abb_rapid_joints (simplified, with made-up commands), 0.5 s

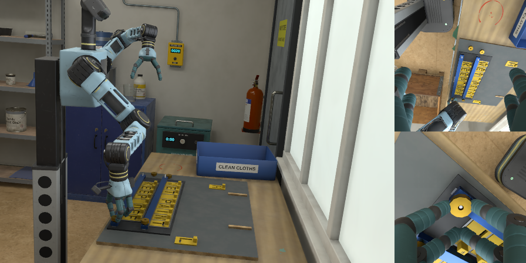R joints 49 -1 99 99 -45 -93 137, 245 -545 52, 6 6 -100, -51 86 2, 19, tips 18 -17 130, 19 18 131, -19 5 127, -19 -5 126. L joints 149 66 -114 133 -44 80 64, 302 140 444, -1 -34 -94, 100 0 -1, 112, tips 19 66 131, 19 -66 131, -19 -66 131, -19 66 131. Torso joints 846. Base. Camera 330 -1801 652, 12 97 -23, 99 -10 7
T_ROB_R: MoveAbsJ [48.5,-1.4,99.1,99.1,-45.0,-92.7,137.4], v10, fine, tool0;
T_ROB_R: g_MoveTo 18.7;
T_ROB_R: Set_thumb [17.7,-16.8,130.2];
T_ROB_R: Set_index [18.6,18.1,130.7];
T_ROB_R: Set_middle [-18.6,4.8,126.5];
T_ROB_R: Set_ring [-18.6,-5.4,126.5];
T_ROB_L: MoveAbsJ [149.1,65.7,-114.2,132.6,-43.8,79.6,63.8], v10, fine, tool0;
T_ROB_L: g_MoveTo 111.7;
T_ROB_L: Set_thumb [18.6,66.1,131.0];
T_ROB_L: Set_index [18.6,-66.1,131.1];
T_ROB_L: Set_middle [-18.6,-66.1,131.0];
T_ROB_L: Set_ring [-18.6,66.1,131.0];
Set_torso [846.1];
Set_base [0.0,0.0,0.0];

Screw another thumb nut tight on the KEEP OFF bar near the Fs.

T_ROB_R: MoveAbsJ [27.0,-1.4,82.1,99.0,-23.7,-103.7,154.0], v200, fine, tool0;
T_ROB_R: g_MoveTo 3.2;
T_ROB_R: Set_thumb [18.7,4.4,120.2];
T_ROB_R: Set_index [15.6,-16.8,110.7];
T_ROB_R: Set_middle [-18.6,-16.0,113.5];
T_ROB_R: Set_ring [-18.6,15.5,113.5];
T_ROB_L: MoveAbsJ [149.0,65.6,-114.2,132.5,-43.8,79.6,63.9], v10, fine, tool0;
Set_base [0.0,-0.1,0.0];
